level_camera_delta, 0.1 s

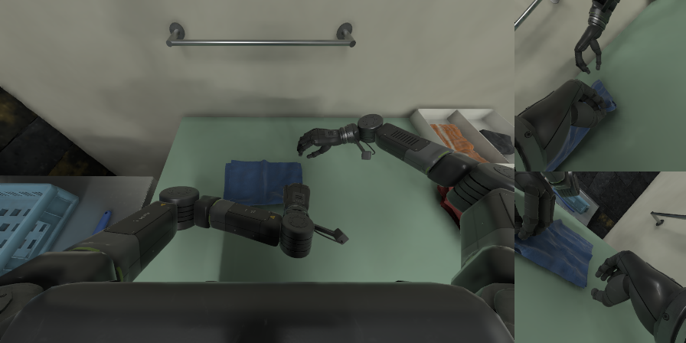R 187 521 422, -43 90 4, -90 -43 7, 24, tips 15 28 124, 21 66 125, 4 67 125, -13 67 122, -28 69 109. L 136 541 238, 7 96 28, -23 29 -93, 0, tips 16 -46 122, 21 -58 125, 4 -53 124, -13 -51 121, -27 -53 110. Base. Head 0 54. Camera 574, 0 84 55, 100 0 0

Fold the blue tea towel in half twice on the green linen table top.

R500500500500500500501t500500500i500500500m500499500r500500500l500499500 L501490499504507499500t502479489i499516493m501506497r500499500l500500500 B500500500 E500500
